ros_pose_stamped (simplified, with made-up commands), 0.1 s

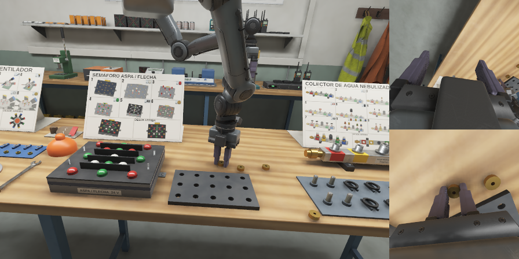R 197 -400 18, -1 0 -100, 71 -71 -1, 24. L 461 -51 271, 0 0 -100, 0 -100 0, 94. Base. Camera -104 -979 399, 30 88 -38, 95 -30 4
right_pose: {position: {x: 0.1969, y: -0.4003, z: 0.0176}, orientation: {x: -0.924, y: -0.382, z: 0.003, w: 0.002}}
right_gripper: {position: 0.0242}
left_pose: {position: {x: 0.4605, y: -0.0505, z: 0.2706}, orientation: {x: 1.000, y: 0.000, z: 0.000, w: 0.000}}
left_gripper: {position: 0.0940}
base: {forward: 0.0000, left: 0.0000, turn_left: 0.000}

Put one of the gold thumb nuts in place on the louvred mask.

right_pose: {position: {x: 0.1969, y: -0.4003, z: 0.0361}, orientation: {x: -0.924, y: -0.382, z: 0.002, w: 0.001}}
right_gripper: {position: 0.0007}
base: {forward: -0.0002, left: 0.0001, turn_left: 0.000}
